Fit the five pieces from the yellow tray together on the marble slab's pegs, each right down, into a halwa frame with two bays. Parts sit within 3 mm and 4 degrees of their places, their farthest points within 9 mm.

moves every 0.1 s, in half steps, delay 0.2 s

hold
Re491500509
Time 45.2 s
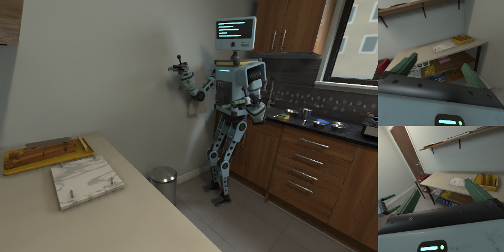C518 R480504593480509402402502520110e528562673 L563549517413511452460541582110e646588595

Re480500526
Re473500535
Re478498528
hold
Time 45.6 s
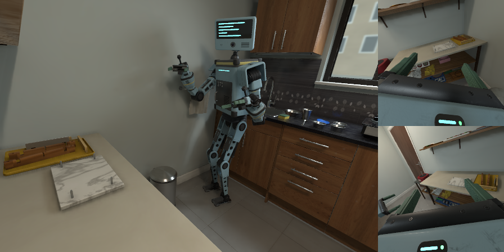C518 R480504593480509402402502520110e525562677 L563549517413511452460541582110e646588595

hold
hold
hold
hold
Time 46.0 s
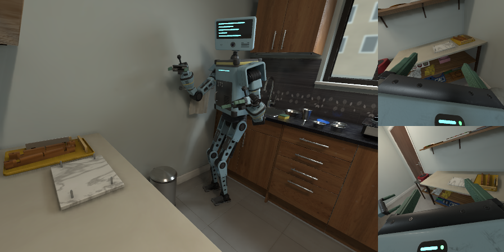C518 R480504593480509402402502520110e523562679 L563549517413511452460541582110e646588595

B504502501
B513509505
B524517509
B535525512
B542529514
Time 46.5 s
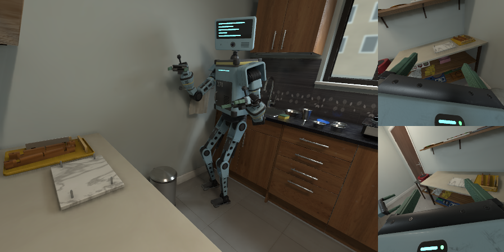C518 R479503590481509402402502519110e519562672 L562548514413511451459541581110e643588590

B544531516
B541529515
B535525513
B526518509
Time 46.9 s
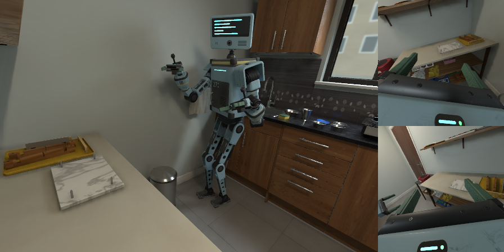C518 R468504565485509402401502515110e506562650 L555549493416511447456541580110e634588574

B514510505
hold
B499500500
B500500500
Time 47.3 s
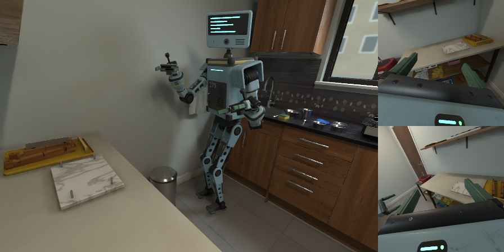C518 R464505551488510401401502512110e501562641 L552550482417512445454540579110e630588567

B502501501
B504502501
B505503502
B505503502
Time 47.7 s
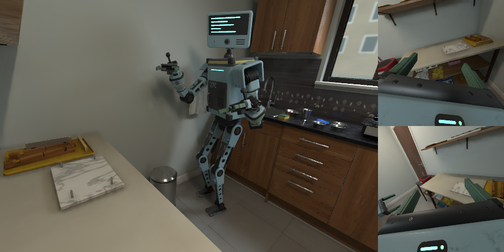C518 R464504552488509401401502512110e501562640 L553549482417511445454541579110e630588566

B505504502
B506504502
B506505502
B507505502
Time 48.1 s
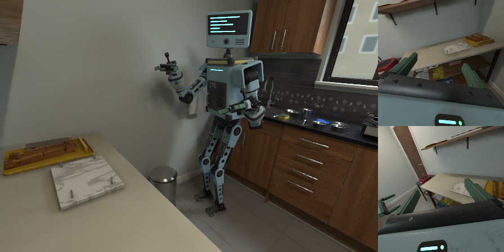C518 R464504549488509401401502512110e499562637 L552549480417511445453541578110e629588564

B507505503
B508505503
B508505503
B508506503
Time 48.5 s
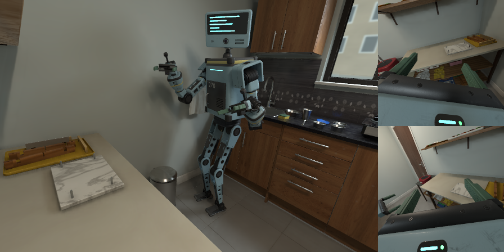C518 R462504545489509401401502511110e497562633 L552549477418511444453541578110e627588561

B508506503
B509506503
B509506503
B509506503
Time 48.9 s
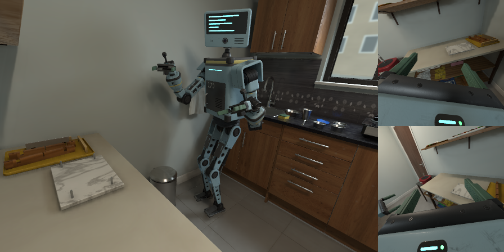C518 R461504540490509401401502510110e495562629 L551549472418511443452541578110e626588558

B509506503
B509506503
B508506503
B508506503
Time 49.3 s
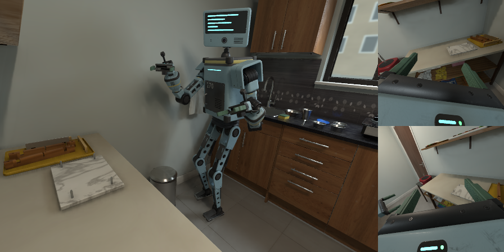C518 R459504535491509401400502509110e493562624 L550549468419511443451541577110e624588554

B508505503
B508505503
B507505503
B507505502
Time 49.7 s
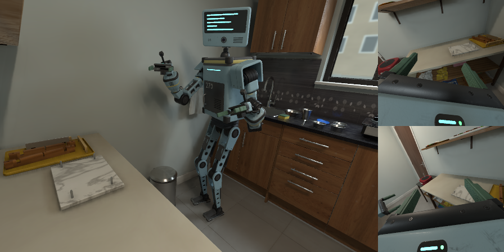C518 R458504530492509401400502508110e490562620 L549549464419511442450541577110e622588551

B506504502
B506504502
B505503502
B504503501
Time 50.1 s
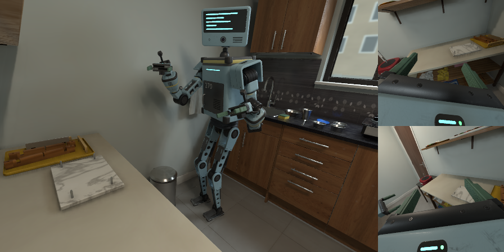C518 R457504526493509401400502508110e489562616 L548549461420511441450541576110e621588549

B503503501
B503502501
hold
B501501501
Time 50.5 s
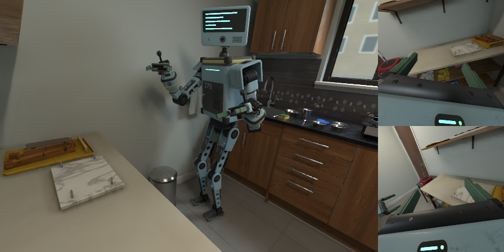C518 R456504524493509401400502507110e488562614 L548549459420511441450541576110e621588547

hold
hold
hold
hold
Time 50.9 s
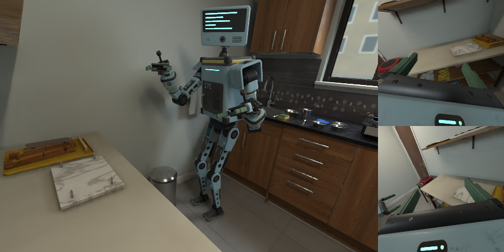C518 R456504523493509401400502507110e488562614 L548549458420511441449541576110e621588547

hold
hold
hold
hold
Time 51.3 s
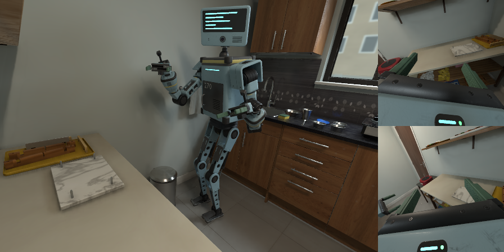C518 R456504523493509401400502507110e488562614 L548549458420511441449541576110e621588547

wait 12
B500502500
B499507500
B499513500
B499519500
B498524500
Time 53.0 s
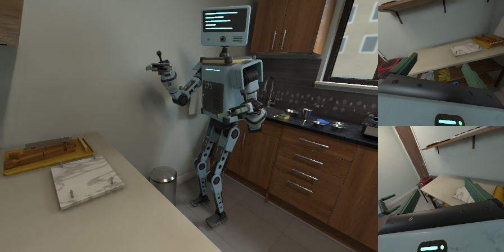C518 R457504521493509401400502507110e489562611 L549549457420511441449541576110e622588544

B498528500
B498531500
B497533500
B497535500
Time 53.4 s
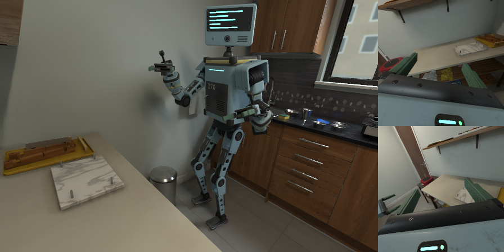C518 R464504511493509401400502507110e495562601 L556549446420511441449541576110e628588534

B497536499
B497536499
B497535500
B498532500
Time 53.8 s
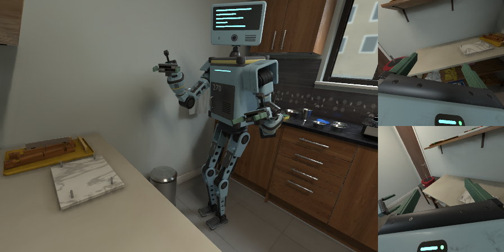C518 R472504498493509401400502507110e504562588 L564549433420511441450541576110e637588521

B498530500
B498527500
B498522500
B499517500
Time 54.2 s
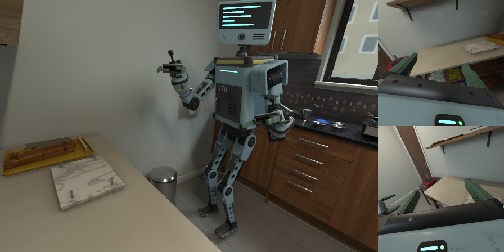C518 R479504486493509401400502507110e511562577 L571549422420511441450541576110e644588510

B499512500
B499507500
B502503501
B508501503
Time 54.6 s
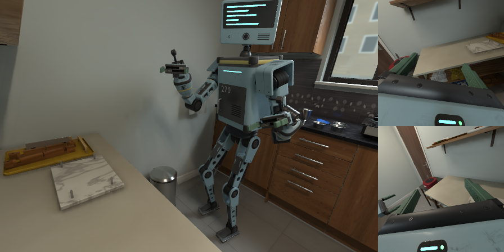C518 R482504481493509401400502507110e514562572 L574549417420511441450541576110e647588505

B517503506
B528506510
B537508514
B545510517
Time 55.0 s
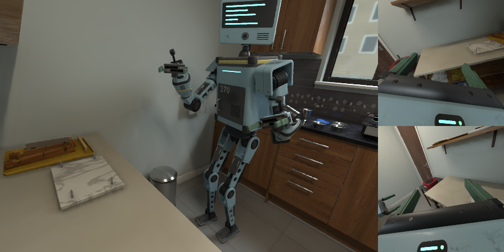C518 R479504476495509401400502506110e509562566 L572549413421511440448541575110e643588502

B552512519
B557513521
B561514522
B564514524
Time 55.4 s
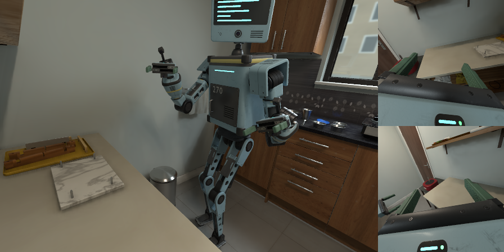C518 R467504454500509400400502500110e491562547 L563549397425511435444541572110e629588490

B566515525
B566515525
B564515524
B562514523
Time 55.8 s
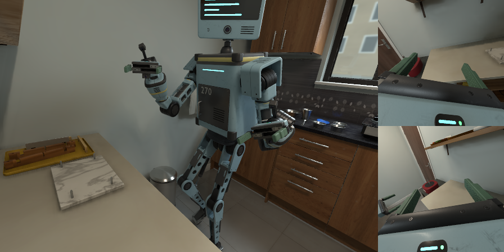C518 R452504425508509401400502492110e471562520 L553549375430511430439541568110e612588473

B557513521
B552511519
B544509516
B537508514
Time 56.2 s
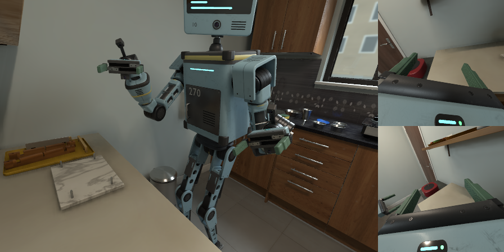C518 R442504399514509401401502486110e454562495 L546549355434511425435541564110e598588457

B528506511
B518504507
B509502503
hold
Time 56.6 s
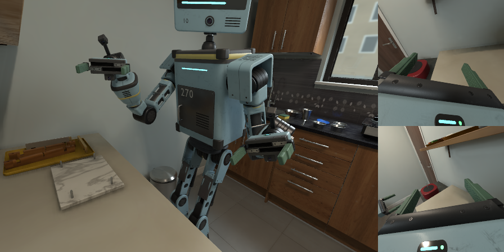C518 R437504385518510402402502482110e446562481 L542549345437511423432541562110e591588449

hold
hold
hold
hold
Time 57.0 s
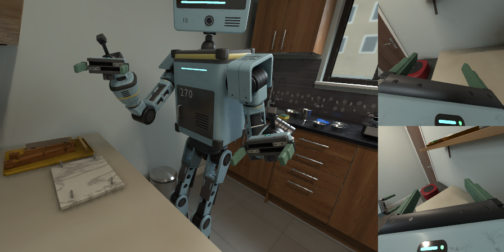C518 R438504386518509402402502482110e446562481 L543549346437511423432541561110e591588449

hold
hold
hold
R498512498 L500510500
R495532495502500498500e497528496 L500530498504500497500e485514506
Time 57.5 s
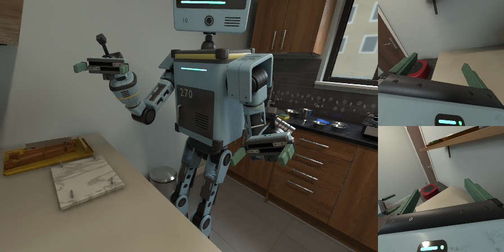C518 R437504385518509402402502482110e446562481 L542549345437511423432541561110e591588449

R495552495503500495500e492552487 L498562498509500491500e485526506
R495564497e491568483 L498596498512500486500e502530514
R502546502e493564483 L502612500514500484500e511526520
R504542501e496556485 L505608503514500486500e511526518
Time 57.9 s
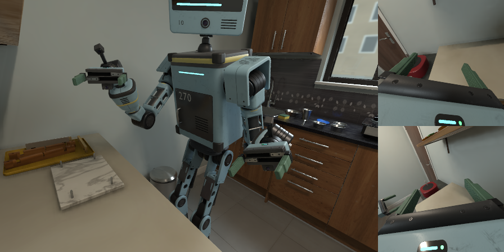C518 R436515384518511402402505483110e445572480 L542563345438520424435541564110e590592451

R504536501e493550483 L505586505510500488500e512528512
R502532502e491548483 L503578506509500491500e511528508
R500532502e492546485 L505576503509500491500e511530508
R502532502498500502500e492544485 L505570505507500493500e509530507
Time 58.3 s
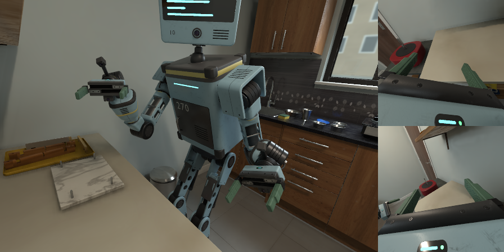C518 R437524384518510402402504483110e444584476 L543584346441532426439542567110e592598455

R502528502e492542485 L505564505505500493500e509532505
R502526502e491540483 L507560505505500493500e509532503
R502518502498500502500e489534480 L505546503505500495500e512532496
R502504502e492518485 L502522502e508520497
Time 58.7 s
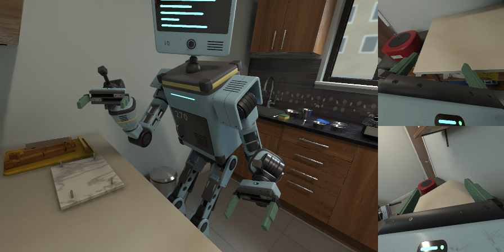C518 R437531385518510402402503483110e442593473 L544599347443539428441542569110e594605456

hold
hold
hold
R500504500
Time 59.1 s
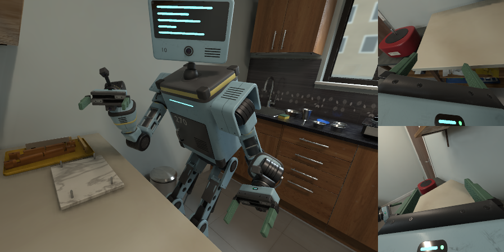C518 R437531385518509402402502483110e441595471 L545602347443541428442541570110e595607456

R500502500500500500460
R496502499502502510460
R487504496502504524460
R479508495503508542500
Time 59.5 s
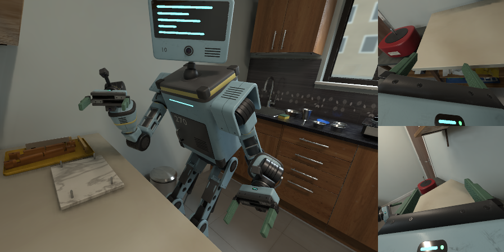C518 R437531385517510402401499483110e440595471 L545602347443541429442541570110e595607456

R473510494503512558500
R465512494501514573460e466492516
R459518494501514583460e467498523
R453522499500512589460
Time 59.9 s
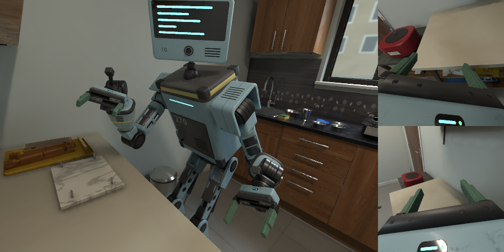C518 R431533384503516401409459491078e433593474 L545602347443541429442541570110e595607456

R450524504498510589471
R449528508498508589500
R449532512498506589500e444502578
R452534516498504587500e443496586
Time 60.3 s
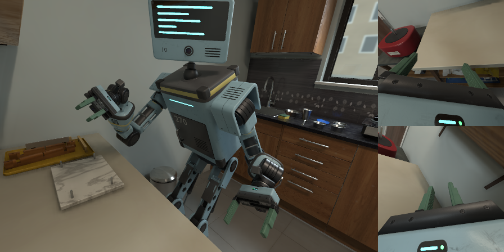C518 R421538384485510402455411498034e422594485 L545602347443541429442541570110e595607456

R453534520500500587500
R455534521500498587500
R455536523501496585500
R458538527503494585500
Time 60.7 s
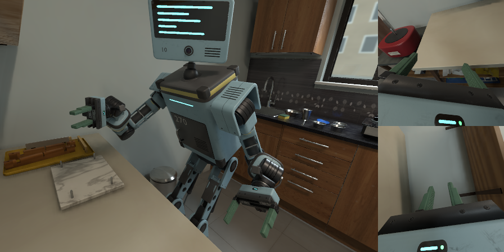C518 R410545388480497402520402499034e410592504 L545602347443541429442541570110e595607456

R458536531503492585500e451450585
R459536533503490583500e454442580
R457538535505490582500e459436573
R456538539507488582500
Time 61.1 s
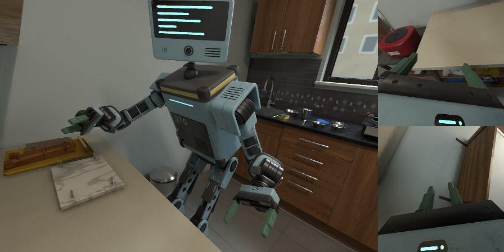C518 R401553394490489401575434500034e400582522 L545602347443541429442541570110e595607456

R452536544509486584500
R451534548509486582500
R451534550511484581500
R452536552515482581500
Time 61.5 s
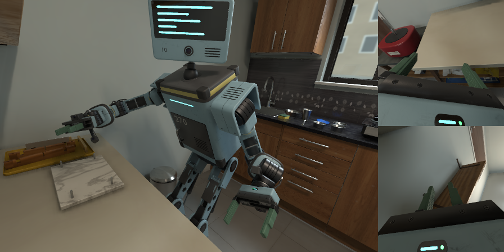C518 R391561404505493400599490506034e393567536 L545602347443541429442541570110e595607456

R450538555519482582500
R450540557521482580500e495446529
R450538555522480577500e498456525
R450538555524480577500
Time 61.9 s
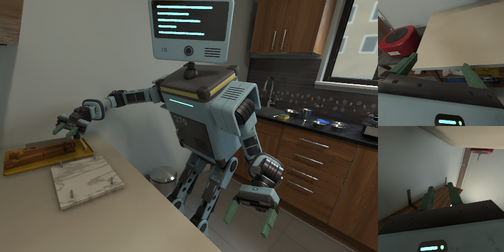C518 R380569415517513402585548521034e391553543 L545602347443541429442541570110e595607456

R448536553526480577500
R446534553528480575500
R442532554530478574500
R440528554530478572500
